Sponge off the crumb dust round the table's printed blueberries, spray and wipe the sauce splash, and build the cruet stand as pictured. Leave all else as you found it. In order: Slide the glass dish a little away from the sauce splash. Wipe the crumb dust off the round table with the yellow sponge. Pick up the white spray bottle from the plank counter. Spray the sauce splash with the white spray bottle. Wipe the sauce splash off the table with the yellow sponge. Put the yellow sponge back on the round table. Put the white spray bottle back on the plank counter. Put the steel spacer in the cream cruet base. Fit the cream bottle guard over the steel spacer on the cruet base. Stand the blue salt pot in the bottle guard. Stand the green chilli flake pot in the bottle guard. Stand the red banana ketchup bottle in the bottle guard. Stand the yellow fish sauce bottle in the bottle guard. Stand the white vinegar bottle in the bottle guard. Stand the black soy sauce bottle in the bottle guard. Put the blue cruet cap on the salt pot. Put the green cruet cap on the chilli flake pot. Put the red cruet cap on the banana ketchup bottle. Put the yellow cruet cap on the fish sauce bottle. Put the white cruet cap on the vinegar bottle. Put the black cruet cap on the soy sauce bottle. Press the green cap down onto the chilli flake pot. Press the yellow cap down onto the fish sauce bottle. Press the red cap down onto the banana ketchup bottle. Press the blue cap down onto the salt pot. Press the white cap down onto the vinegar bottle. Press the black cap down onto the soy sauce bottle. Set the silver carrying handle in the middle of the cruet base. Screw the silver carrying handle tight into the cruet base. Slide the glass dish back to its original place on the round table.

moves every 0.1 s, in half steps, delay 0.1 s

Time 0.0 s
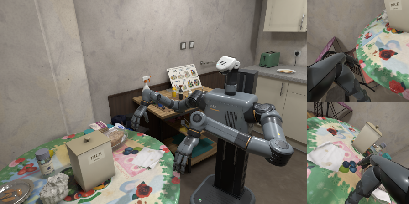C521 R468665565500600499435499424096t517487622i529606624m506607625r482607621e543664631 L526657447500600500566500575096t517513622i529394623m506393625r482393621e623633428

hold
R482502492504496505500t500504501i500496501m500495500r500495500
R453508477508492509500
R430514462514488515500i500496501m500495500r500495500
R421522450519484520500t500506501i500495500m500495500r500495500
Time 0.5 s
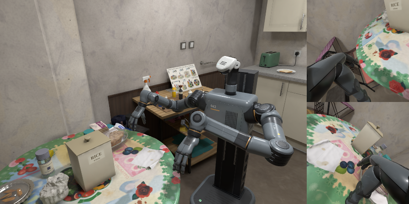C521 R456667559492599507440500420094t517491623i529601625m506602625r483601621e535660630 L526657447500600500566500575096t517513622i529394623m506393625r482393621e623633428

R431528444518482524500t500507502i500497501m500499500
R452532442517482531500t500519503i499491502m500496501
R470536441516482532500t500504501i500498500m500499500
R478542439516482532500t500513501i499492501m500495500
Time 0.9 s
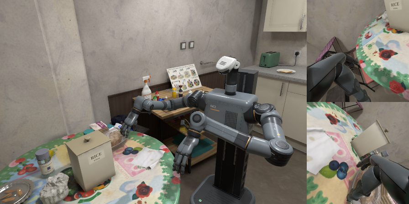C521 R446673549473595516449500414075t517504626i528594626m506598625r483598621e526656626 L526657447500600500566500575096t517513622i529394623m506393625r482393621e623633428

R479544437516482532500t501520500i499488501m500493500
R479548440516482532500t500492498i500504499m500501500
R476556454512484528500m500502500
R469570473508490518500i501510498
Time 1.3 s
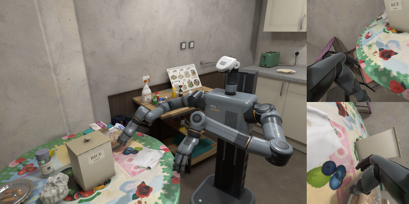C521 R440683537451584522459501409075t517504625i528594626m506597625r483598621e522657622 L526658447500600500566500575096t517513622i529394623m506393625r482393621e623633428

R471570490504494509500
R476560502
R484538507
R494516503
